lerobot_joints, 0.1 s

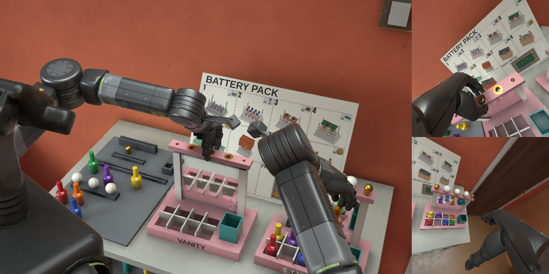R joints 106 63 -73 117 -107 98 -116, 459 -293 343, -1 0 -100, 96 -26 0, 96, tips 15 -12 123, 21 106 124, 4 106 125, -13 107 122, -28 104 102. L joints 102 22 -95 91 60 -89 91, 570 77 224, 0 0 -100, -93 -37 0, 23, tips 15 -26 124, 23 -65 126, 6 -65 125, -10 -42 57, -22 -41 51. Torso joints 265. Camera -201 -626 1039, 59 55 -59, 68 -73 -1
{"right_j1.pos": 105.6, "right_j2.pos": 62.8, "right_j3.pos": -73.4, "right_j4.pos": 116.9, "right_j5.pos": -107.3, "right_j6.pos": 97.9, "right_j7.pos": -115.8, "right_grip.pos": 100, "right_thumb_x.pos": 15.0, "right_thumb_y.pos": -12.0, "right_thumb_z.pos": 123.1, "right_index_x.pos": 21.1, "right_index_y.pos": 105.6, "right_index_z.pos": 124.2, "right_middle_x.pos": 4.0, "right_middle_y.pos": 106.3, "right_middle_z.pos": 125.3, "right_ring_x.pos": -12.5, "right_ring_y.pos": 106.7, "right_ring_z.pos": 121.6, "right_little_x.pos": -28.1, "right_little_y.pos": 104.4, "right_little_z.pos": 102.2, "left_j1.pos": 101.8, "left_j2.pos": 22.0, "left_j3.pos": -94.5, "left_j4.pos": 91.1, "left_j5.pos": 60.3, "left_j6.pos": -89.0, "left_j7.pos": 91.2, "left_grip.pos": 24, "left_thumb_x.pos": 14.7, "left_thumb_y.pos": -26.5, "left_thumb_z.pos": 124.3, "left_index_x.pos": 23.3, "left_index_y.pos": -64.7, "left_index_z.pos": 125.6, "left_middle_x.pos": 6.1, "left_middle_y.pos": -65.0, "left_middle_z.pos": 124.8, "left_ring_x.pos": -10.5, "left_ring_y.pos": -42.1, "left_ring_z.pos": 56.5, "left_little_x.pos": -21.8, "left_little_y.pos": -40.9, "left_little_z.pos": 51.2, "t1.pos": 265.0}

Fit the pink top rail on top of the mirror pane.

{"right_j1.pos": 105.6, "right_j2.pos": 62.8, "right_j3.pos": -73.4, "right_j4.pos": 116.9, "right_j5.pos": -107.3, "right_j6.pos": 97.9, "right_j7.pos": -115.8, "right_grip.pos": 100, "right_thumb_x.pos": 14.9, "right_thumb_y.pos": -12.0, "right_thumb_z.pos": 123.1, "right_index_x.pos": 21.1, "right_index_y.pos": 105.6, "right_index_z.pos": 124.3, "right_middle_x.pos": 3.9, "right_middle_y.pos": 106.3, "right_middle_z.pos": 125.3, "right_ring_x.pos": -12.6, "right_ring_y.pos": 106.7, "right_ring_z.pos": 121.6, "right_little_x.pos": -28.2, "right_little_y.pos": 104.3, "right_little_z.pos": 102.2, "left_j1.pos": 101.6, "left_j2.pos": 22.1, "left_j3.pos": -94.6, "left_j4.pos": 91.2, "left_j5.pos": 60.2, "left_j6.pos": -89.0, "left_j7.pos": 91.3, "left_grip.pos": 9, "left_thumb_x.pos": 17.3, "left_thumb_y.pos": -52.9, "left_thumb_z.pos": 115.1, "left_index_x.pos": 21.5, "left_index_y.pos": -50.3, "left_index_z.pos": 121.3, "left_middle_x.pos": 5.4, "left_middle_y.pos": -53.2, "left_middle_z.pos": 120.5, "left_ring_x.pos": -10.2, "left_ring_y.pos": -41.9, "left_ring_z.pos": 56.5, "left_little_x.pos": -21.3, "left_little_y.pos": -41.0, "left_little_z.pos": 51.1, "t1.pos": 265.0}
